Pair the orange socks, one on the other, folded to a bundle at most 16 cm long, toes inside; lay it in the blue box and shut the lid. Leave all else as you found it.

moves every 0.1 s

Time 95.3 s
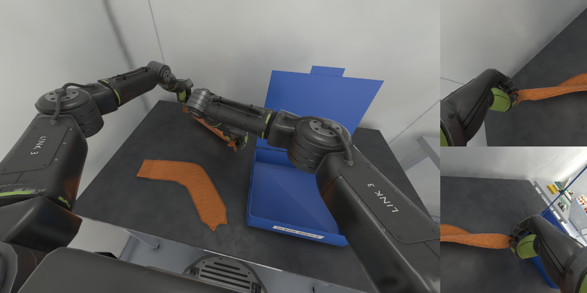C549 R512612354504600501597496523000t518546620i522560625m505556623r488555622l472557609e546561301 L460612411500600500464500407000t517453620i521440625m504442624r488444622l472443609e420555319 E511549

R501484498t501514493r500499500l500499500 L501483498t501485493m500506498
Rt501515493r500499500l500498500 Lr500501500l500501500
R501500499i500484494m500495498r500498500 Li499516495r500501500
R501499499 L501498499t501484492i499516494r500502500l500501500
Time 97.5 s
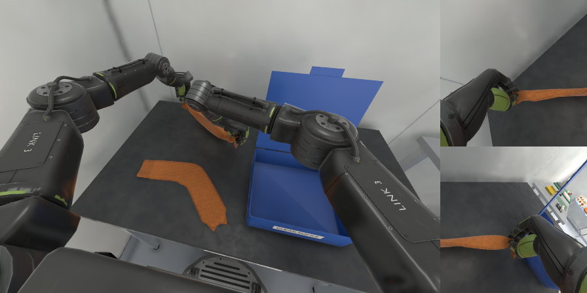C549 R512609354504600501597496523000t518546621i522559626m504553624r488551622l473553609e547559301 L461608411500600500464500407000t516453621i520441626m504444624r488448622l472446609e420553319 E511549

R499498486500498500500e508492500 L494498480500497499500
R498497473500495501500e515489502 L488498462500495500500
R497497465500493501500 L485496452500493500500
R497499462499493501500 L485499447499493500500
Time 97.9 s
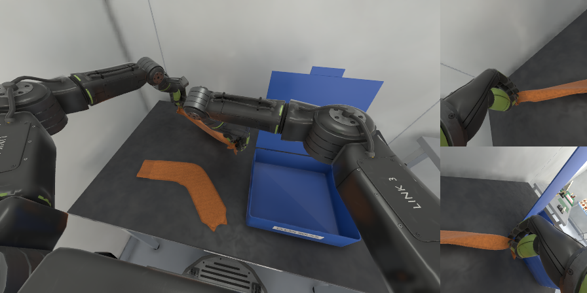C549 R511608344503600501596497529000t518546621i522559626m504553624r488551622l473552609e553555301 L456608397500600500471500404000t516453621i520441626m504444624r488448622l472446609e405550312 E511549

R496498463499493501500e512485499 L485498447499493500500
R497498464499493501500e510483499 L484499447499492500500e465495470
R497498463499493501500e509489499 L484499447499492500500
R497497463499493501500e506492499 L484498448499493499500
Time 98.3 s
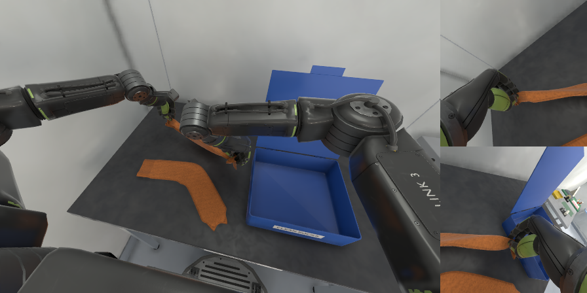C549 R510607331502600501593498538000t518546621i522559626m504553624r488551622l473552609e558549302 L450607378500600501481501402000t516453621i520441626m504444624r488448622l472446609e389547299 E511549

R495502463499493500500e500498500 L483503449499494500500
R492507465499495500500e494504501 L483507453499495500500
R488514468499497501500e487508501 L483513461499497500500
R485522471 L483522468
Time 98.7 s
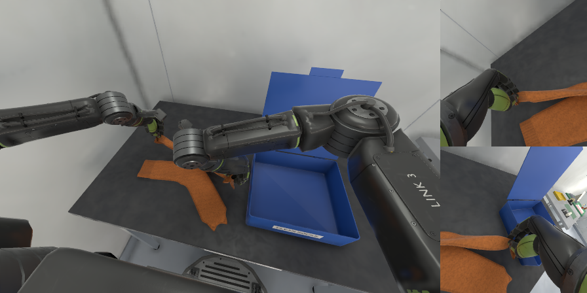C549 R506611314501600500589499546000t518546621i522559626m504553624r488551622l473552609e557551302 L441611356501600501490501401000t516453621i520441626m504444624r488448622l472446609e378551285 E511549

R483523473 L483524472
R484521474 L484521474
R486520476 L486520476
R488520479 L488519478
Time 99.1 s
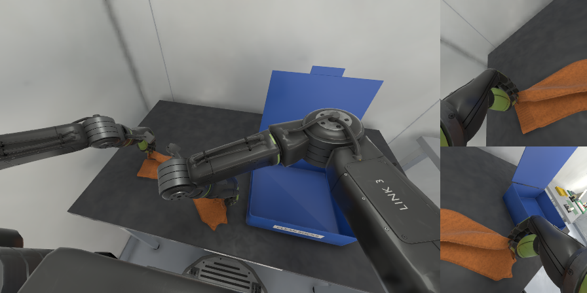C549 R500620304501600500589499546000t518546621i522559626m504553624r488551622l473552609e548558302 L435619346500600500490500401000t516453621i520441626m504444624r488448622l472446609e373554274 E511549

R489519482 L489519481
R490519483 L490519483
R492517486 L492518486
R494516489 L494515488
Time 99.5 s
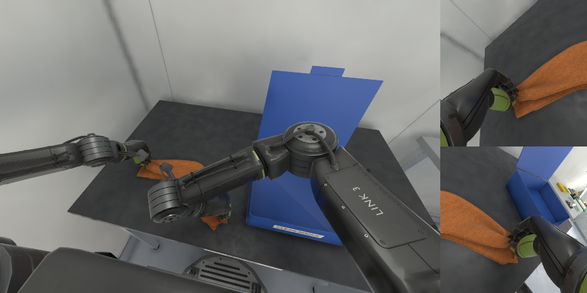C549 R494629297501600500589500546000t518546621i522559626m504553624r488551622l473552609e542565301 L429629338500600500490500400000t516453621i520441626m504444624r488448622l472446609e371556268 E511549

R497510492t500513494i498486495m500499499r500503500l499503500 L497510492t502488494i500513495m500503498r500497500l500498500
Rt498496500i498498498m500508501r500508500l497511501e497507498 Lt500505501i500502498m500494500r499489501l499493500
R500500499t497481503i499510499m500516501r500519501l499518500 Lt499520503i500491499m500487500r500486500l499485500
Rt498476504i499513500m500516502r500515500l501516500 Lt499525504i500488500m500487501r500484500l500485500
